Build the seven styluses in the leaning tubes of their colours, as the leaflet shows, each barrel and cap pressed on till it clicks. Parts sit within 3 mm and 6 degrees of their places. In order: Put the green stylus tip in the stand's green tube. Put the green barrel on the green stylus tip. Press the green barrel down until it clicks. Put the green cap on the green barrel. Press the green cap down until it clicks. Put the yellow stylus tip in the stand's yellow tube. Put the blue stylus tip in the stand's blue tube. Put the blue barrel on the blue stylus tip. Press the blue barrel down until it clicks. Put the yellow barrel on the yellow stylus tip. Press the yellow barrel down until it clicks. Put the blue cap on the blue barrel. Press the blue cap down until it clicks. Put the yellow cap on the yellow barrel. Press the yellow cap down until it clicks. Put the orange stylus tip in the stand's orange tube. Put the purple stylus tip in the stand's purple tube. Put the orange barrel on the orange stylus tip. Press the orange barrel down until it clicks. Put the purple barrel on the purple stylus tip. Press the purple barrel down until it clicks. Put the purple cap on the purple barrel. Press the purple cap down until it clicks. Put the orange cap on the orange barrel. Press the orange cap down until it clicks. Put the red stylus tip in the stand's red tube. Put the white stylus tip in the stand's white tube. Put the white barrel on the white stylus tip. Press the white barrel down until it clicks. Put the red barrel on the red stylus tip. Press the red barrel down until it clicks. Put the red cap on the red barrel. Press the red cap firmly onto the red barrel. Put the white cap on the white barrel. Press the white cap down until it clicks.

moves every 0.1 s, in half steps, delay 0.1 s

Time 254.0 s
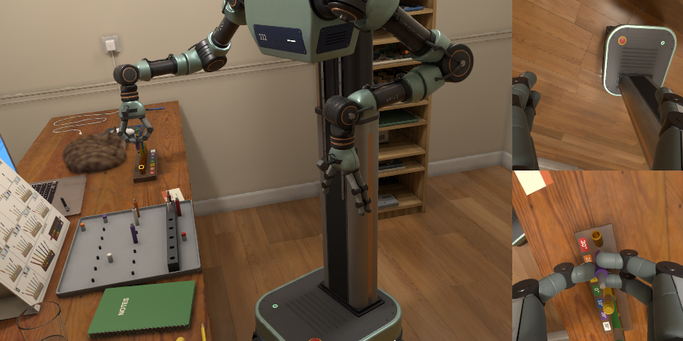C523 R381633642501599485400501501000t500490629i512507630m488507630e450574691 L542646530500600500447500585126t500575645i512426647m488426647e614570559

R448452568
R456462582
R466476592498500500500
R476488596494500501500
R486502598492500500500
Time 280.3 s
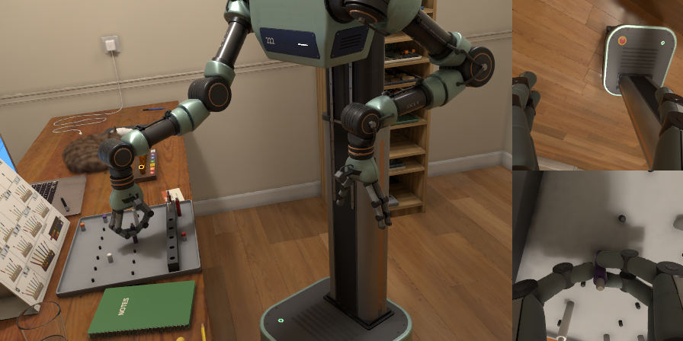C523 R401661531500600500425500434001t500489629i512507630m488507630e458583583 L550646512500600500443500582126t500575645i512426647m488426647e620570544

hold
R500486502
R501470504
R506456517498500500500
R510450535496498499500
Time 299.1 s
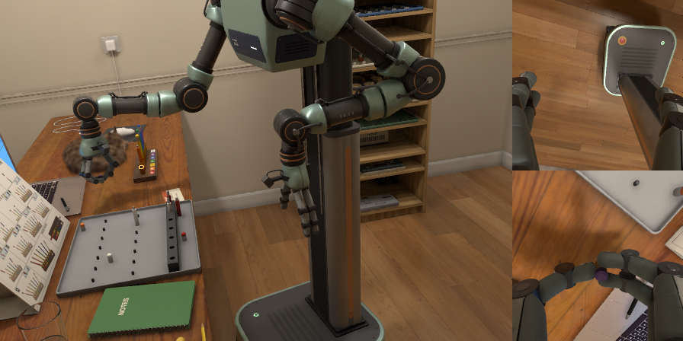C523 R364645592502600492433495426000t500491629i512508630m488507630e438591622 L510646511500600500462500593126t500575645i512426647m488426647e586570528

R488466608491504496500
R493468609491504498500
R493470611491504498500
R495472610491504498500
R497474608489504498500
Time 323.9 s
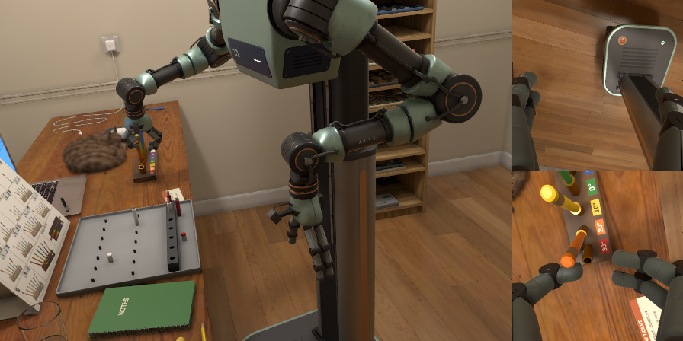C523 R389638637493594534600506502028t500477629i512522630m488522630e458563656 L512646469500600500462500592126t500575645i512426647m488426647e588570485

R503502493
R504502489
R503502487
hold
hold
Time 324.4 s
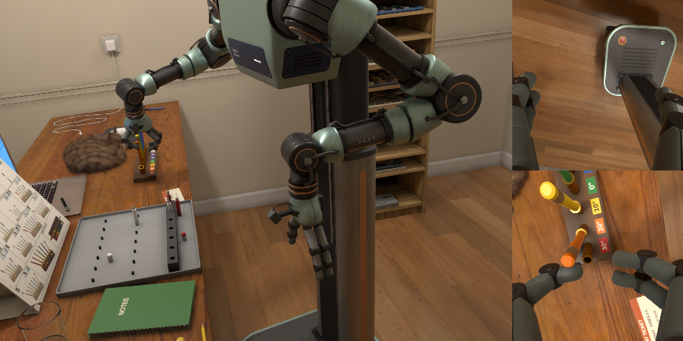C523 R389639636494594534600506502028t500477629i512522630m488522630e459565654 L512646469500600500462500592126t500575645i512426647m488426647e588570485

hold
R503492493
R503484487
R503476487
R505470485
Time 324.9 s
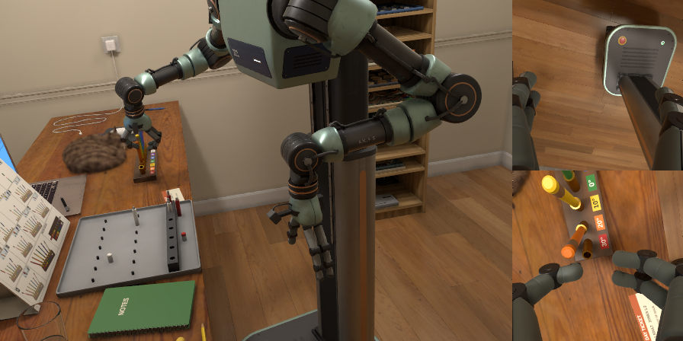C523 R389637634494594534600506502028t500477629i512522630m488522630e459565655 L512646469500600500462500592126t500575645i512426647m488426647e588570485

R507476468498500499500
R512488448495500497500t500505500i500496500m500496500
R521500425493500496500t500506500i500495500m500495500
R529508407490500494500
R536512401488500495500t500499500i500500501m500499500
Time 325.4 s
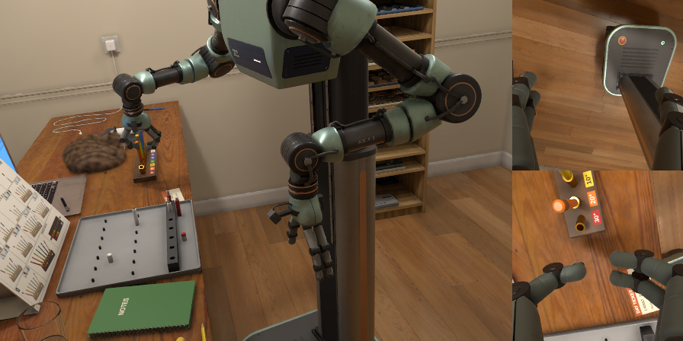C523 R392634621496595530600504502021t500481629i512519630m488519630e459571650 L512646469500600500462500592126t500575645i512426647m488426647e588570485

R542516400486500495500t500500499i500499499m500499499
R545520405485500495500t500498500i500499500m500499500
R549522402483500496500t500501499i500498499m500498499
R552522406483500498500t500502501i500498501m500499501
R552522408481500498500t500502500i500499500m500499500
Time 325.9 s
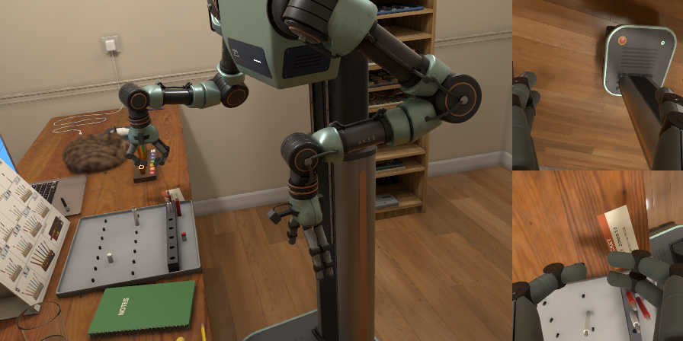C523 R404639594500599516600500502019t500481629i512517630m488517630e469591629 L512646469500600500462500592126t500575645i512426647m488426647e588570485

R553522411480500501500t500502501m500500501
R551522420482500500500t500501500i500499500m500498500
R541518439485500499500m500499500
R528514461492500500500
R512508483496498501500m500501500
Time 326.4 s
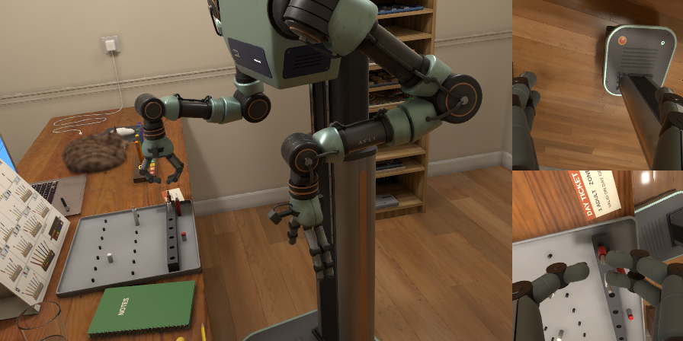C523 R417644573500600501600500502015t500483629i512516630m488515630e485599609 L512646469500600500462500592126t500575645i512426647m488426647e588570485

R505502495
hold
hold
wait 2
R500500500
R500502502
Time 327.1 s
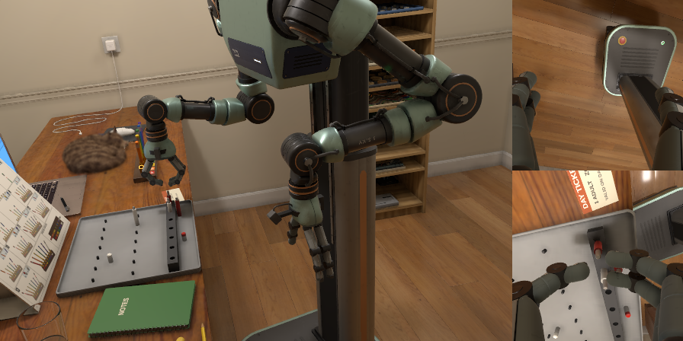C523 R418645572500600500600500502015t500483629i512516630m488516631e488600606 L512646469500600500462500592126t500575645i512426647m488426647e588570485

hold
hold
hold
R498512499500502500500
R496526499
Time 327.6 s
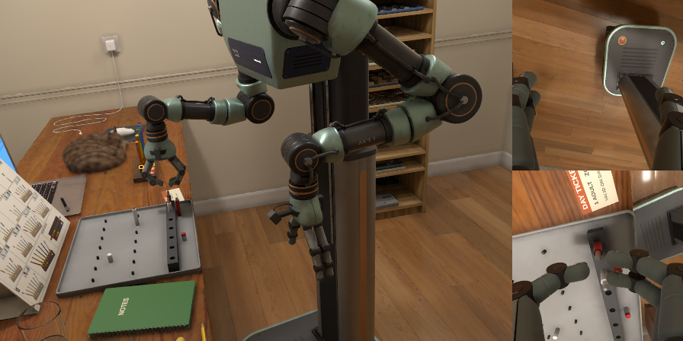C523 R418646572500600500600500502015t500483629i512516630m488516631e488600607 L512646469500600500462500592126t500575645i512426647m488426647e588570485

R498538499
R500546500
R500542500
R500532500
R500516500
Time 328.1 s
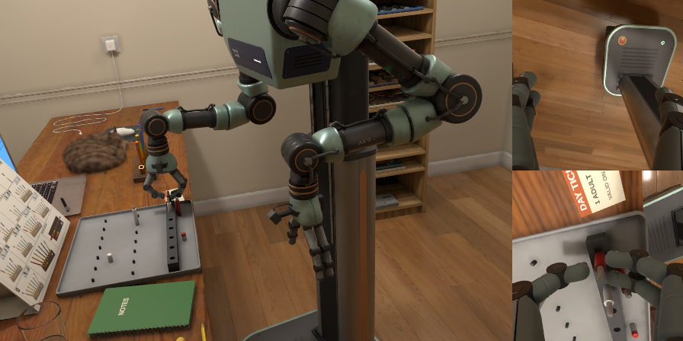C523 R417656572500600501600500502015t500483629i512516630m488516631e489600605 L512646469500600500462500592126t500575645i512426647m488426647e588570485

hold
hold
Rt500504500i500496500m500496500
Ri500495500m500495500
Rt500504500i500495500m500495500
Rt500503500i500495500m500495500
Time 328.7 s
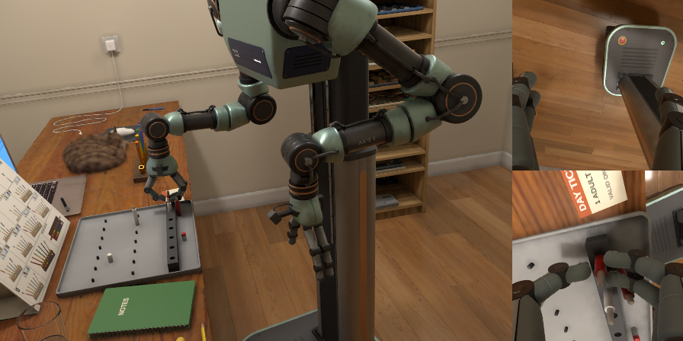C523 R417658572500600500600500502010t500486629i512513631m488514631e489600605 L512646469500600500462500592126t500575645i512426647m488426647e588570485

Rt500503500i500495500m500495500
Rt500503500i500495500m500495500
Rt500499500i500495500m500495500
Rt500500499i500500499m500499499
Rt500502498i500499498m500498498
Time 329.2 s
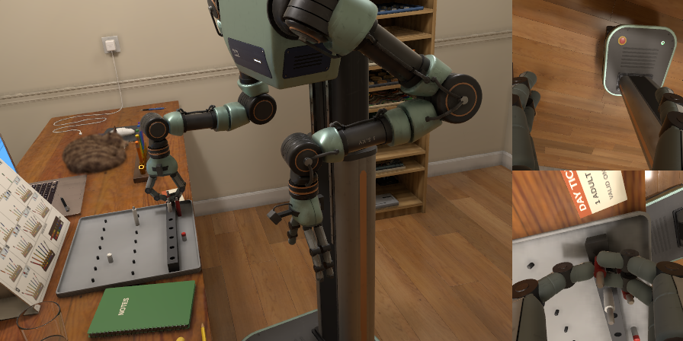C523 R417658572500600500600500502002t500489630i512507631m488508631e489600605 L512646469500600500462500592126t500575645i512426647m488426647e588570485

Rt500505497
hold
Ri500498499m500497498
Ri500497499
Rt500503499
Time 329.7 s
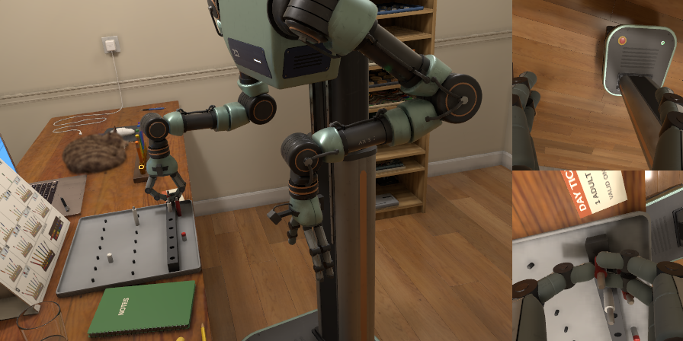C523 R417658572500600500600500502001t500490628i512507630m488508630e489600605 L512646469500600500462500592126t500575645i512426647m488426647e588570485

hold
R500496500
R500484500
R500468500
R497446505502506501500
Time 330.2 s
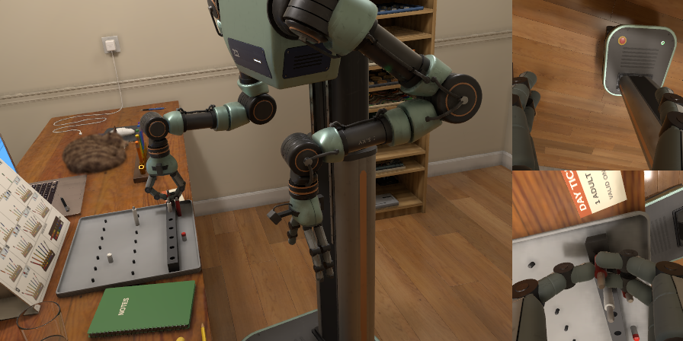C523 R417656572500600500600500502000t500490628i512506630m488508630e489600605 L512646469500600500462500592126t500575645i512426647m488426647e588570485

R493430514505512503500
R480432536510518506500
R466444557514522507500
R456460576516526507500
R452476583516528508500
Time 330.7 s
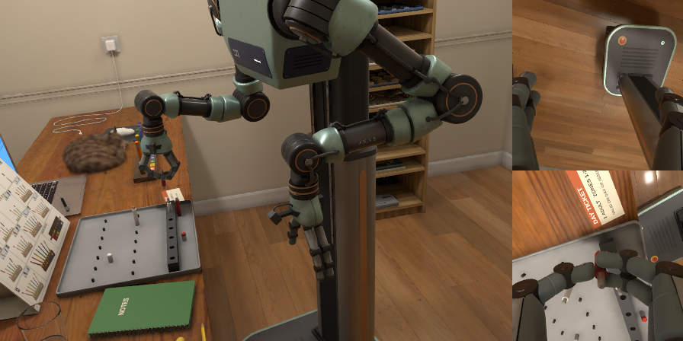C523 R413641579496600507599505489000t500490628i512506630m488508630e483598613 L512646469500600500462500592126t500575645i512426647m488426647e588570485

R452488583516530508500
R453494579518530508500
R453500579519530510500
R453504579519528510500
R451506581520528508500
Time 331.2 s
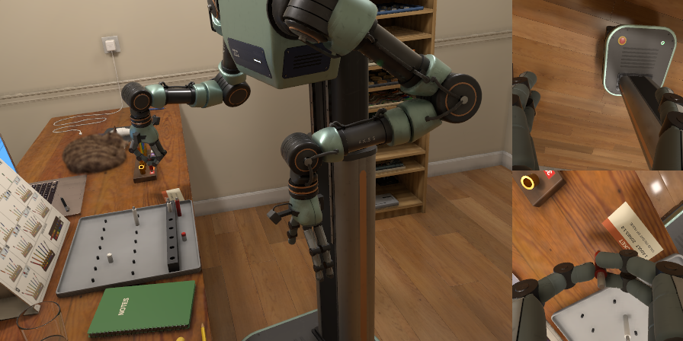C523 R400637602493597525592516464000t500490628i512506630m488508630e469590631 L512646469500600500462500592126t500575645i512426647m488426647e588570485

R449510582520528508500
R451512581518526508500
R456512574516522508500
R468512555514516505500
R481510533509510504500
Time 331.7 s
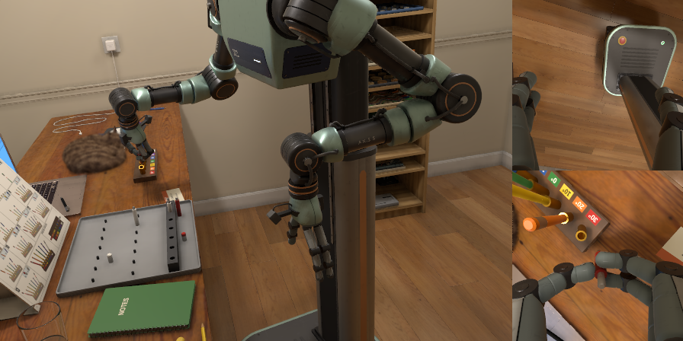C523 R386641624495590542579530446000t500490628i512506630m488508630e460585635 L512646469500600500462500592126t500575645i512426647m488426647e588570485

R493506516
R499500504
hold
hold
hold
hold
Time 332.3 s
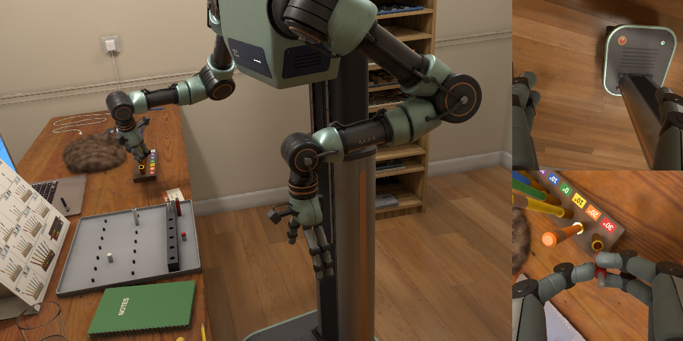C523 R384642629495589546576533444000t500490628i512506630m488508630e459585634 L512646469500600500462500592126t500575645i512426647m488426647e588570485

R501498498
hold
R501498498
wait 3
R501504504500500502500
R502510508501500504500
R503516512501498504500
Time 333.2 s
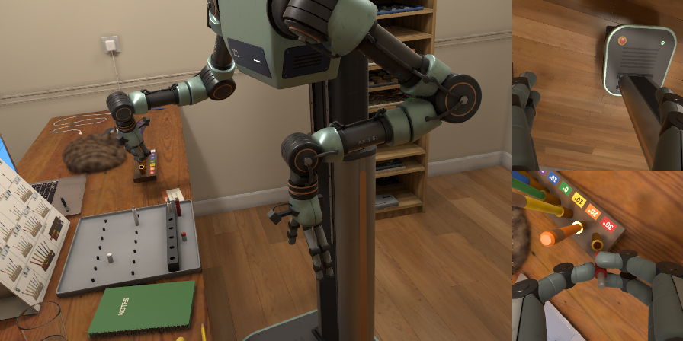C523 R384643629494588546576534444000t500490628i512506630m488508630e459585634 L512646469500600500462500592126t500575645i512426647m488426647e588570485

R501520514501498504500
R499524515
R497526515
R497526515
R497528515
